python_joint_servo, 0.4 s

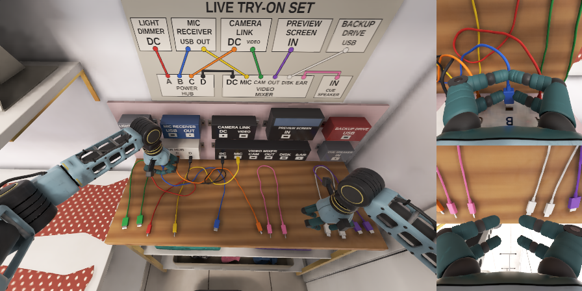R joints -10 57 -10 124 52 -92 124, 335 -315 77, -1 0 -100, -1 -100 0, 24, tips 19 -20 109, 19 21 109, -19 20 109, -19 -21 109. L joints 53 36 -65 79 59 -83 -54, 534 209 69, 5 0 -100, 3 100 0, 0, tips 19 4 109, 19 -7 109, -19 -14 108, -19 13 108. Torso joints 833. Base. Head 0 49. Camera 132 0 671, 66 0 -75, 0 -100 0
right.servo_j([-0.182, 1.000, -0.180, 2.168, 0.904, -1.612, 2.169])
right.gripper.move(0.024)
right.move_thumb(0.019, -0.020, 0.109)
right.move_index(0.019, 0.021, 0.109)
right.move_middle(-0.019, 0.020, 0.109)
right.move_ring(-0.019, -0.021, 0.109)
left.servo_j([0.921, 0.624, -1.135, 1.381, 1.029, -1.449, -0.935])
left.gripper.move(0.000)
left.move_thumb(0.019, 0.004, 0.109)
left.move_index(0.019, -0.007, 0.109)
left.move_middle(-0.019, -0.014, 0.108)
left.move_ring(-0.019, 0.013, 0.108)
torso.move(0.833)
base.move(0.000, 0.000, 0.000)
head.move(0.001, 0.848)

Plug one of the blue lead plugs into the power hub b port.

right.gripper.move(0.025)
left.servo_j([0.943, 0.589, -1.135, 1.306, 1.029, -1.436, -0.990])
left.move_thumb(0.019, -0.006, 0.100)
left.move_index(0.019, 0.008, 0.096)
left.move_middle(-0.019, 0.000, 0.098)
left.move_ring(-0.019, 0.000, 0.097)
